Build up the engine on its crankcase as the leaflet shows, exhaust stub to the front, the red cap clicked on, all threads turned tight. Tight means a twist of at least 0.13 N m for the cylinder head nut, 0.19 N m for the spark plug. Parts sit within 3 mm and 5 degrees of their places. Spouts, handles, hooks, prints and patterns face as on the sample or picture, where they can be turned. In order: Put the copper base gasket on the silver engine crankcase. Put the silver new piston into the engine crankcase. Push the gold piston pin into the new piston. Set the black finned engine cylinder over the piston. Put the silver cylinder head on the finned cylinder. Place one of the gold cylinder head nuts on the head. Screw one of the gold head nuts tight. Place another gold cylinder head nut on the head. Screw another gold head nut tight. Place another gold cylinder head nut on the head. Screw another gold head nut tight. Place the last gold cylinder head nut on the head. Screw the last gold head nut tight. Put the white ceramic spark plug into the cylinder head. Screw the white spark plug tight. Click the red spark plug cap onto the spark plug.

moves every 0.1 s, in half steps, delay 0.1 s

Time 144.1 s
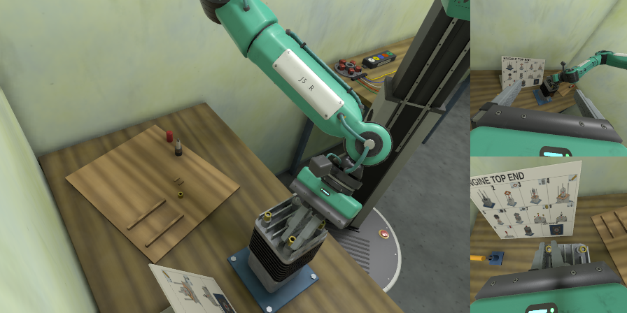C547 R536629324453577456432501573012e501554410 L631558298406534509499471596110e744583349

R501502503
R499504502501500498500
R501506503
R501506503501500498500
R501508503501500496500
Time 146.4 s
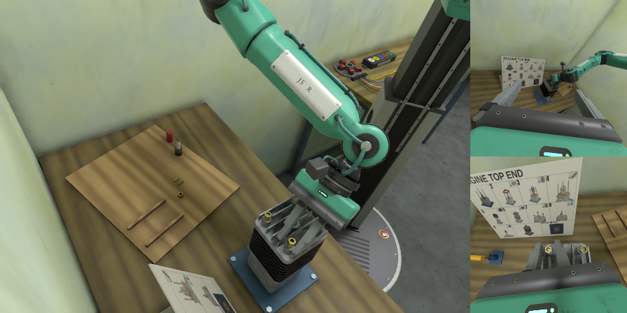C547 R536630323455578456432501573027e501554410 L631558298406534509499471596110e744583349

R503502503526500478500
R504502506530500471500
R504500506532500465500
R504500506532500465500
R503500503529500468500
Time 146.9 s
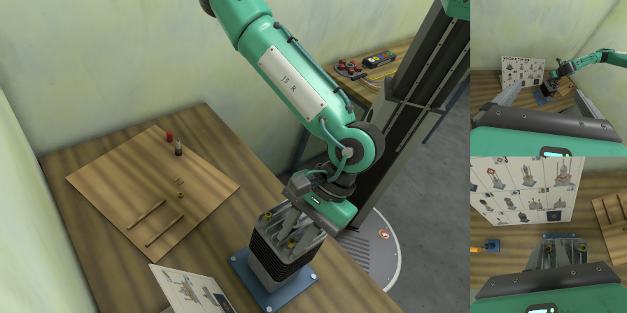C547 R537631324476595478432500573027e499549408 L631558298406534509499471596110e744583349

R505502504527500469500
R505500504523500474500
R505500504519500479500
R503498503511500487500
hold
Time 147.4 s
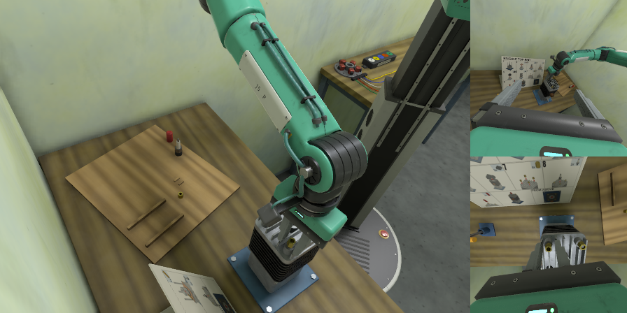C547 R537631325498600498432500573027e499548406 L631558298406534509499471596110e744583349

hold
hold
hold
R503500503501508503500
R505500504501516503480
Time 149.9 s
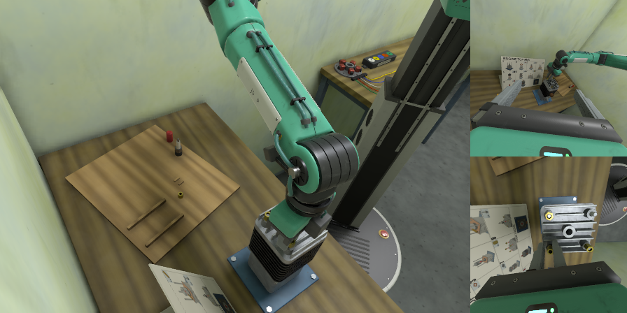C547 R537632325500600500573500568017e502556410 L631558299406534509499471596110e744583349

R523498490
R512498513
R494498532
R480496537
R474498535
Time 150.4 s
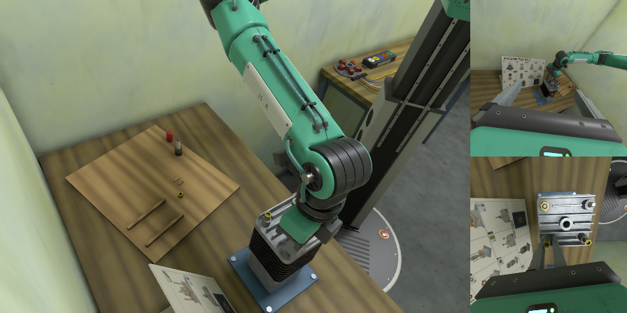C547 R539632324499600499573501568017e503556408 L631558298406534509499471596110e744583349

R480498518
R494498493
R506500472
R523500468
R528498472
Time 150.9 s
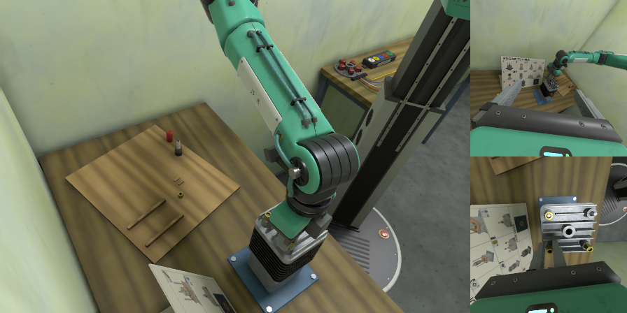C547 R537632325500600500573500568017e502556409 L631558299406534509499471596110e744583349

R523498490
R513498511
R497498531
R482496536
R473498537
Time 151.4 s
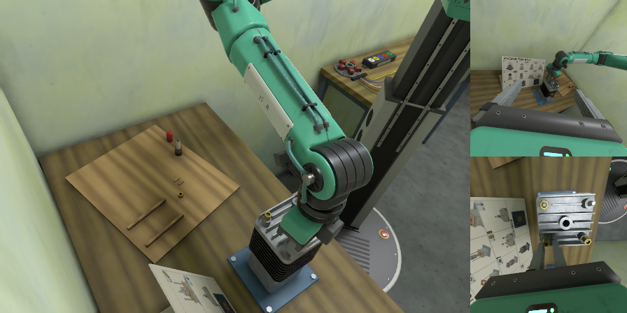C547 R539632324499600499573501568018e503557407 L631558298406534509498471596110e744583349

R478498524
R489500500
R502500477
R521500467
R528498470
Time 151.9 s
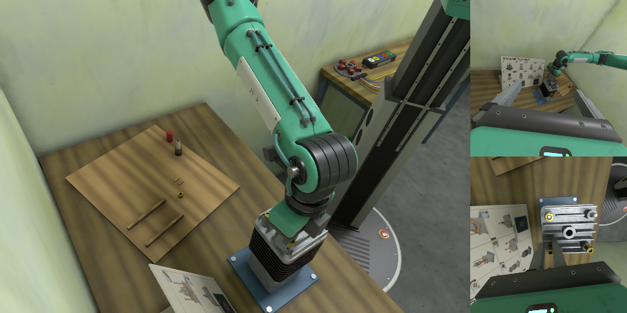C547 R536632326500600500573500568017e502556410 L631558299406534509499471596110e744583349

R525498486
R516498508
R500498528
R482496536
R473498539
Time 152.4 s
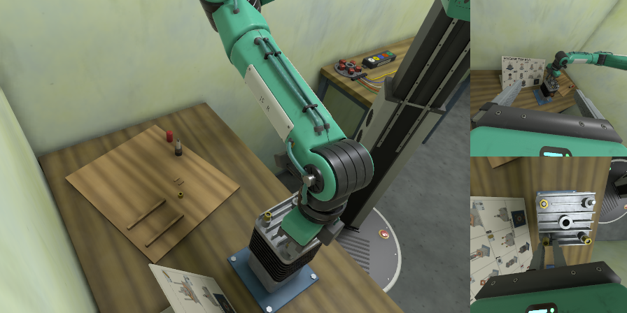C547 R539632324499600499573501568017e502557409 L631558297406534509498471596110e744583349

R475498527
R488498504 L502498505
R501498479
R519498467
R527500468
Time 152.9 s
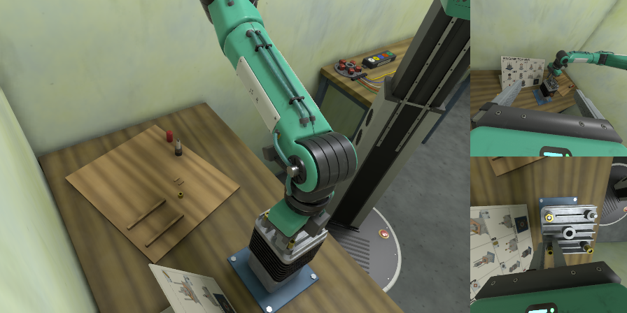C547 R536632326500600500573500568017e502556410 L631558299406534509499471596110e744583349

R526498482
R518498504
R501498526e491494512
R485498535e483488522
R473498537
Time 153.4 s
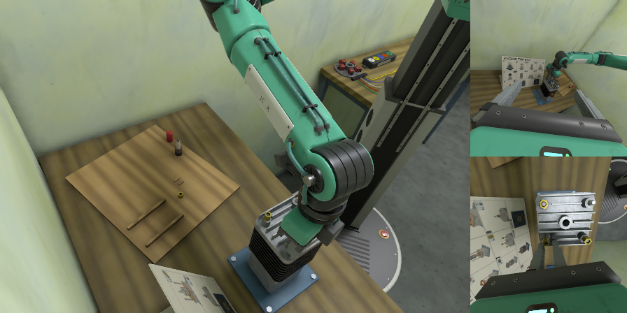C547 R540632324500600499573501568018e503557407 L631558298406534509499471596110e744583349

R473498531
R486498508
R498498482
R516500468
R527500468
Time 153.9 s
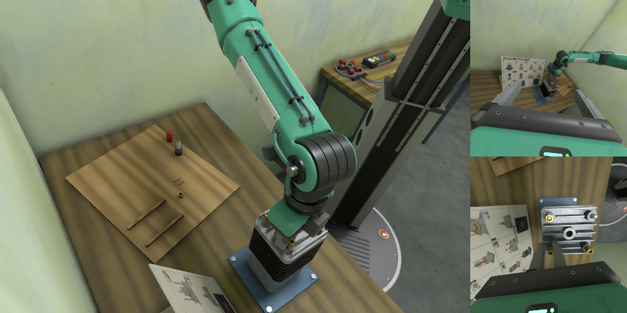C547 R537632325500600500573500568017e502556409 L631558299406534509499471596110e744583349

R527498480
R519498501
R504498523
R489498534
R475498538
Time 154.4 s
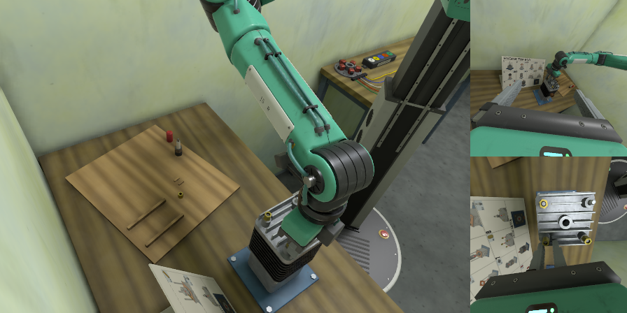C547 R540632323500600499573501568017e503557407 L631558298406534509499471596110e744583349

R473498532
R483498511
R496498488
R515500471
R525500469
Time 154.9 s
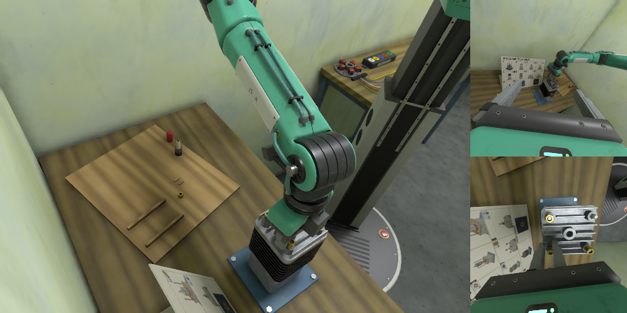C547 R536632326500600500573500568017e502556409 L631558299406534509499471596110e744583349

R518498475
R507498488
hold
hold
R505498504
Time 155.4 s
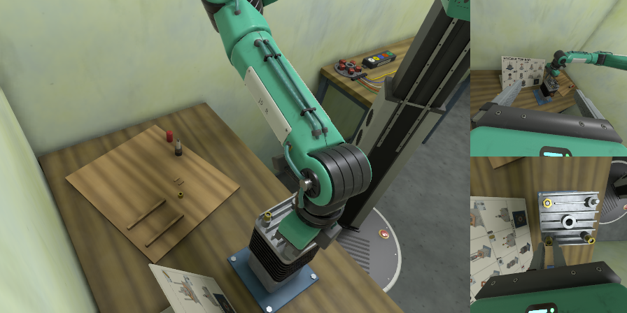C547 R539632322500600500573500568017e504557406 L632558298406534509499471596110e744583349

R512498509
R507498522
R492498533
R476498536
R468500539
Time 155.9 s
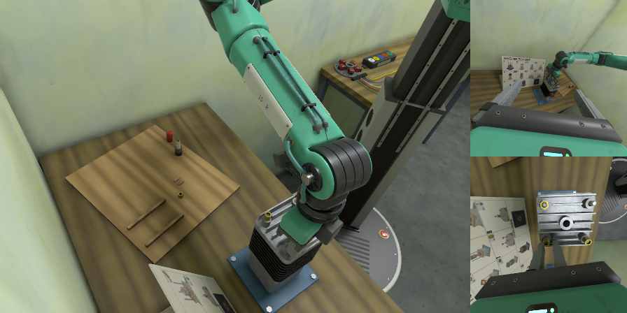C547 R540632324500600498573501569018e503557408 L632558297406534509498470596110e744583349

R477498521
R490500498
R508498484
R520500486
R517500494
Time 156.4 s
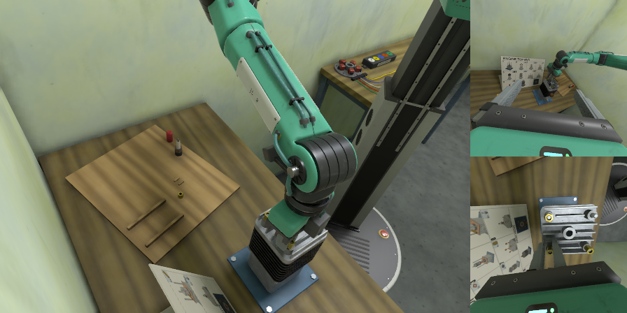C547 R537632325500600500573500568017e502557409 L631558298406534509499471596110e744583349

R508498501
hold
hold
R501498503500500500490
R501498503e501494492
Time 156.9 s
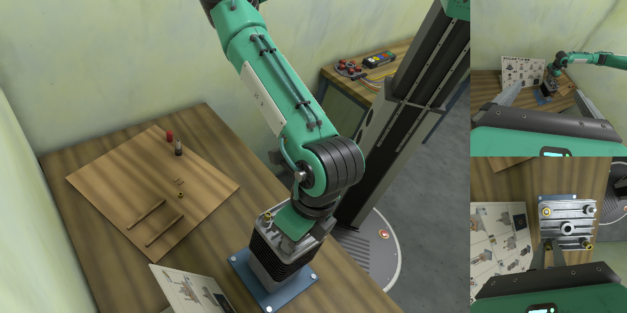C547 R538632325499600500573501568016e502557409 L631558298406534509499471596110e744583349

hold
hold
R503498503500504500500
R503498503500516500500
R503498503500534500500
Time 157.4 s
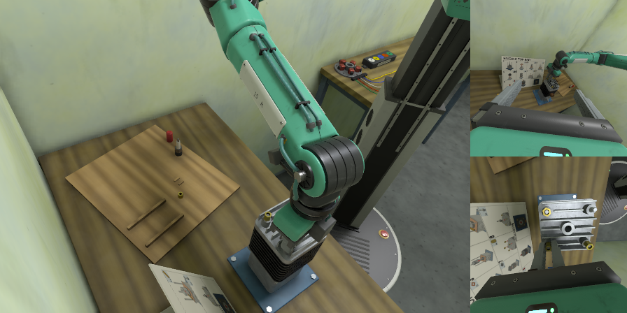C547 R538632325499600500576501565013e502556409 L631558298406534509499471596110e744583349

R503498503500564500500
R503498503500586500500
R503498503500576500500
R503498503500552500500
R503498503500538500500
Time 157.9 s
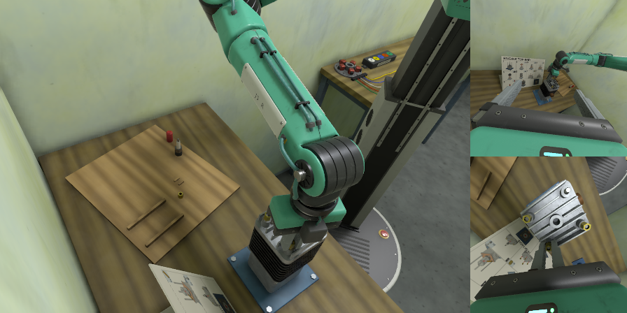C547 R538632325499600500599501513012e504560410 L631558298406534509499471596110e744583349

R504498501500534500500
R502498501500534500500
R502498501500540500500
R502498501500564500500e507510498
R502498501500586500500
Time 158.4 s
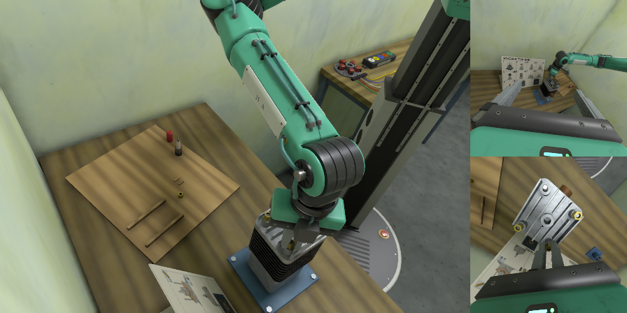C547 R538632325499600500598501482012e505562411 L631558298406534509499471596110e744583349

R501498503500486500500
hold
hold
hold
hold
R501498503500520500500
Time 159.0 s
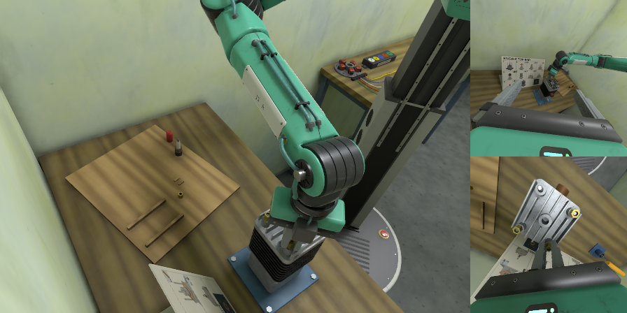C547 R538632325499600500598501480012e505562411 L631558298406534509499471596110e744583349

R502498501500538500500
R502498501500530500500
R502498501500514500500
hold
hold
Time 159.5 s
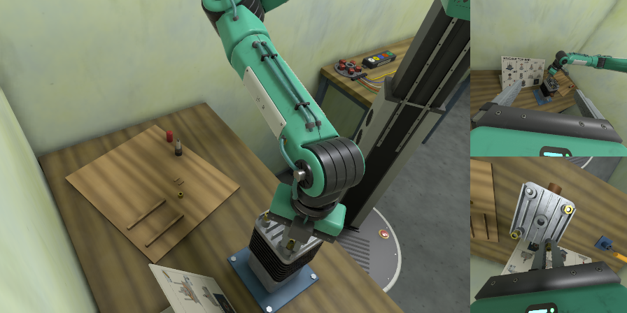C547 R538632325499600500593501463012e506563411 L631558298406534509499471596110e744583349

R501498503500500500511
R501498503500498500500
hold
hold
hold
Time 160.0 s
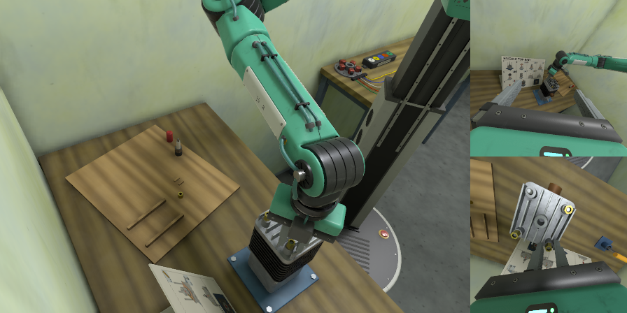C547 R538632325500600500593501464023e506563411 L631558298406534509499471596110e744583349

hold
R501476503500490500500
R498452506499478502500
R494440511499476504500
R488442519499478504500
R478454535500478506500
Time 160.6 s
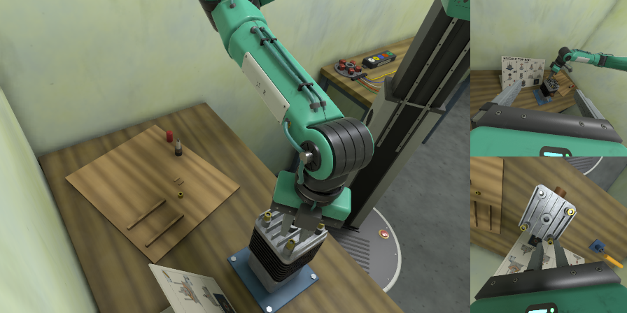C547 R537623326498600500597502477023e503559412 L631558298406534509499471596110e744583349

R467470547499474508503
R457494563498466510500
R451516573499456515505
R446536580501442520500
R445546578502432522500
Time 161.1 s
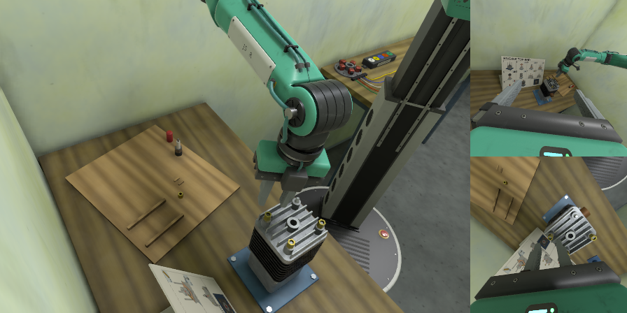C547 R527621341488599497599512509031e495551425 L631558298406534509499471596110e744583349

R446552574505426526500
R449554566508424529500
R454554560512424530500
R457552558516424532500
R457552558518424532500
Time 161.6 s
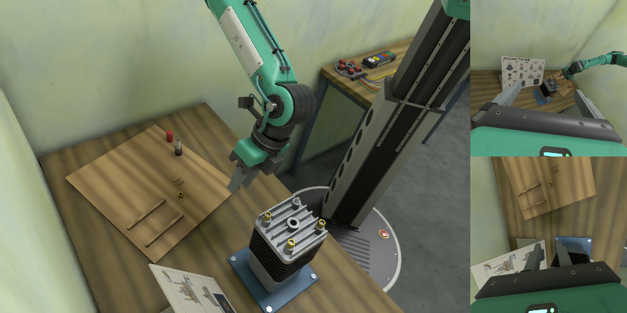C547 R513635359468594489565530570031e491545439 L631558298406534509499471596110e744583349

R455556558521426534500e499494515
R452562559523430534500e501500509
R450566560525434535500e503508508
R449572562526440533500e506518507
R449576562525448531500e507522503
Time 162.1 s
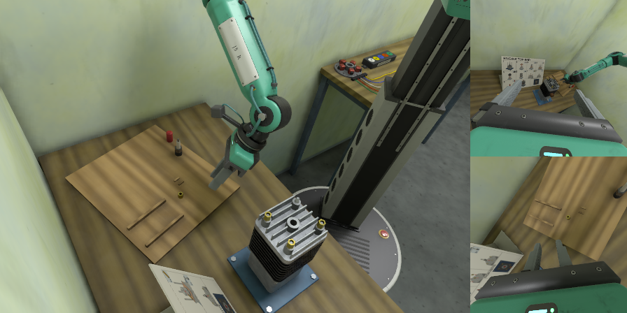C547 R498654376448583481494518598031e491545444 L631558298406534509499471596110e744583349

R448578557521460525500
R451576550516468519500
R459562536512478513500
R469544525509486510500
R485522511504494506500
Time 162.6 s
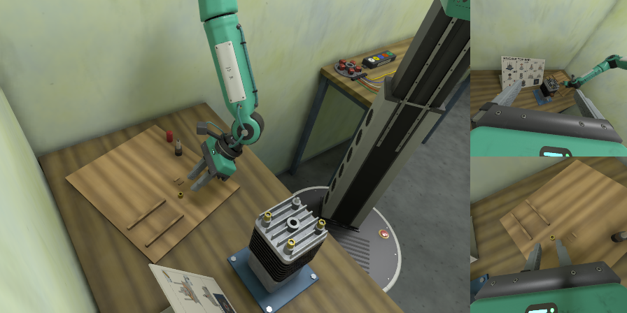C547 R486672387440577478466501594031e494552443 L631558298406534509499471596110e744583349

R496506505501498503500
hold
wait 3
R503498499
hold
hold
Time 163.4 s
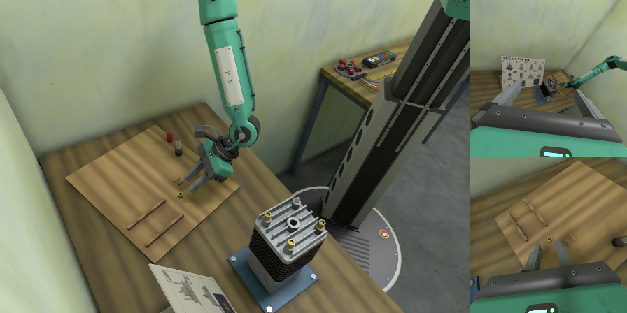C547 R485673387440577478465500594031e495553443 L631558298406534509499471596110e744583349

hold
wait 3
R493512497500500500496
R481526495500502500492
R476534495
R476532495
